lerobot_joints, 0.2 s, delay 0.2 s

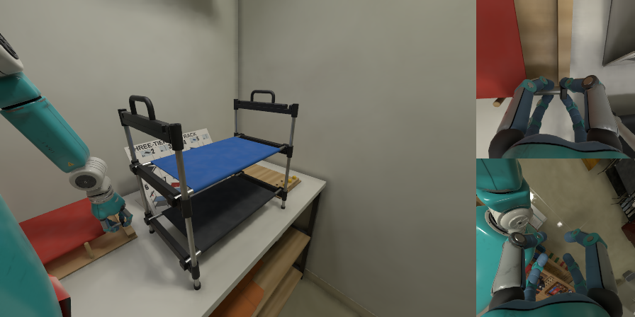R joints 146 66 -20 113 21 113 143, -81 -306 771, -1 -19 -98, -100 0 1, 40, tips 0 -27 123, 27 0 123, 0 27 123, -27 0 123. L joints 27 86 -98 82 -108 12 70, 209 663 68, 13 15 -98, 70 69 19, 19, tips 0 19 121, 12 0 121, 0 -14 122, -21 0 122. Torso joints 666. Base. Head 43 23. Camera 143 63 497, 67 63 -39, 68 -73 0
{"right_j1.pos": 145.9, "right_j2.pos": 66.0, "right_j3.pos": -19.9, "right_j4.pos": 113.4, "right_j5.pos": 21.3, "right_j6.pos": 113.4, "right_j7.pos": 142.9, "right_grip.pos": 32, "right_thumb_x.pos": 0.0, "right_thumb_y.pos": -27.0, "right_thumb_z.pos": 123.3, "right_index_x.pos": 26.6, "right_index_y.pos": 0.0, "right_index_z.pos": 122.7, "right_middle_x.pos": 0.0, "right_middle_y.pos": 26.6, "right_middle_z.pos": 122.7, "right_ring_x.pos": -26.6, "right_ring_y.pos": 0.0, "right_ring_z.pos": 122.7, "left_j1.pos": 27.2, "left_j2.pos": 86.0, "left_j3.pos": -98.5, "left_j4.pos": 82.2, "left_j5.pos": -108.4, "left_j6.pos": 11.9, "left_j7.pos": 69.9, "left_grip.pos": 15, "left_thumb_x.pos": 0.0, "left_thumb_y.pos": 18.8, "left_thumb_z.pos": 120.5, "left_index_x.pos": 12.3, "left_index_y.pos": 0.0, "left_index_z.pos": 121.0, "left_middle_x.pos": 0.0, "left_middle_y.pos": -13.6, "left_middle_z.pos": 121.8, "left_ring_x.pos": -21.3, "left_ring_y.pos": 0.0, "left_ring_z.pos": 121.6, "t1.pos": 665.9, "forward.pos": 0.0, "left.pos": 0.0, "turn_left.pos": 0.0, "pan.pos": 42.9, "tilt.pos": 23.0}

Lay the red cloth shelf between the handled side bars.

{"right_j1.pos": 145.9, "right_j2.pos": 66.0, "right_j3.pos": -19.9, "right_j4.pos": 113.5, "right_j5.pos": 21.4, "right_j6.pos": 113.5, "right_j7.pos": 142.9, "right_grip.pos": 32, "right_thumb_x.pos": 0.0, "right_thumb_y.pos": -27.0, "right_thumb_z.pos": 123.3, "right_index_x.pos": 26.9, "right_index_y.pos": 0.0, "right_index_z.pos": 122.8, "right_middle_x.pos": 0.0, "right_middle_y.pos": 26.9, "right_middle_z.pos": 122.8, "right_ring_x.pos": -26.9, "right_ring_y.pos": 0.0, "right_ring_z.pos": 122.8, "left_j1.pos": 29.1, "left_j2.pos": 91.9, "left_j3.pos": -97.6, "left_j4.pos": 88.8, "left_j5.pos": -107.7, "left_j6.pos": 15.3, "left_j7.pos": 68.6, "left_grip.pos": 3, "left_thumb_x.pos": 0.0, "left_thumb_y.pos": -14.7, "left_thumb_z.pos": 93.0, "left_index_x.pos": -29.6, "left_index_y.pos": -0.5, "left_index_z.pos": 70.5, "left_middle_x.pos": 0.0, "left_middle_y.pos": 29.4, "left_middle_z.pos": 67.7, "left_ring_x.pos": 24.7, "left_ring_y.pos": -1.0, "left_ring_z.pos": 72.7, "t1.pos": 666.0, "forward.pos": -0.2, "left.pos": 0.0, "turn_left.pos": 0.0, "pan.pos": 42.8, "tilt.pos": 23.0}
